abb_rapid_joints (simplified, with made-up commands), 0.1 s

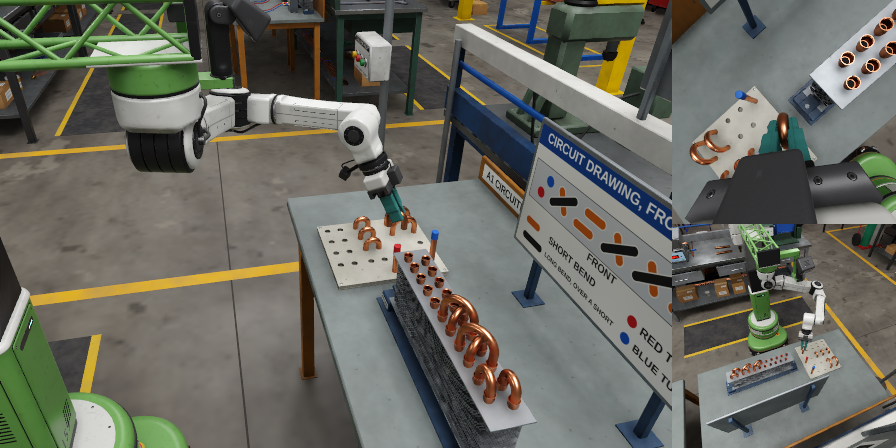R joints -76 78 92 107 -78 -63 0, 812 94 203, 40 -25 -88, -52 -85 0, 15. Torso joints 489. Base. Camera 426 -890 856, 20 81 -55, 97 -22 2
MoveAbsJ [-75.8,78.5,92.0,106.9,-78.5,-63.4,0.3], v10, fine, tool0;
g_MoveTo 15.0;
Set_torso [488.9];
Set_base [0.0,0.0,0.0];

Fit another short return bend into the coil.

MoveAbsJ [-71.8,80.0,90.5,106.4,-83.6,-64.4,7.2], v300, fine, tool0;
g_MoveTo 0.1;
Set_torso [487.0];
